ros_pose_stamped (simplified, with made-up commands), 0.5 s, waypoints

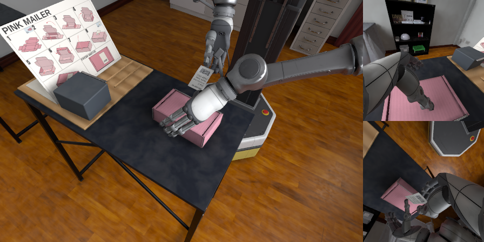R 519 -42 889, 90 21 -39, -41 9 -91, 24, tips 15 30 134, 25 71 135, 7 71 135, -11 72 131. L 681 -45 817, -3 -62 -79, -100 4 1, 104, tips 9 10 132, 25 -114 134, 6 -114 135, -11 -115 131. Base. Camera 1060 160 1308, -57 -28 -78, -52 85 7
right_pose: {position: {x: 0.5189, y: -0.0416, z: 0.8887}, orientation: {x: -0.601, y: 0.577, z: -0.303, w: 0.463}}
right_gripper: {position: 0.0244}
right_thumb: {thumb_x: 0.0153, thumb_y: 0.0304, thumb_z: 0.1340}
right_index: {index_x: 0.0248, index_y: 0.0709, index_z: 0.1349}
right_middle: {middle_x: 0.0068, middle_y: 0.0711, middle_z: 0.1351}
right_ring: {ring_x: -0.0111, ring_y: 0.0715, ring_z: 0.1311}
left_pose: {position: {x: 0.6814, y: -0.0446, z: 0.8172}, orientation: {x: 0.654, y: -0.683, z: 0.224, w: 0.237}}
left_gripper: {position: 0.1037}
left_thumb: {thumb_x: 0.0088, thumb_y: 0.0100, thumb_z: 0.1323}
left_index: {index_x: 0.0250, index_y: -0.1138, index_z: 0.1340}
left_middle: {middle_x: 0.0061, middle_y: -0.1139, middle_z: 0.1350}
left_ring: {ring_x: -0.0110, ring_y: -0.1151, ring_z: 0.1305}
base: {forward: 0.0000, left: 0.0000, turn_left: 0.000}

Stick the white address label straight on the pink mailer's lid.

right_pose: {position: {x: 0.5914, y: -0.0457, z: 0.8766}, orientation: {x: -0.599, y: 0.559, z: -0.339, w: 0.462}}
right_thumb: {thumb_x: 0.0152, thumb_y: 0.0304, thumb_z: 0.1343}
right_index: {index_x: 0.0248, index_y: 0.0713, index_z: 0.1348}
right_middle: {middle_x: 0.0068, middle_y: 0.0713, middle_z: 0.1351}
right_ring: {ring_x: -0.0111, ring_y: 0.0716, ring_z: 0.1311}
left_pose: {position: {x: 0.7179, y: -0.0207, z: 0.8425}, orientation: {x: 0.653, y: -0.683, z: 0.225, w: 0.237}}
left_thumb: {thumb_x: 0.0088, thumb_y: 0.0110, thumb_z: 0.1326}
base: {forward: 0.0001, left: 0.0000, turn_left: 0.000}
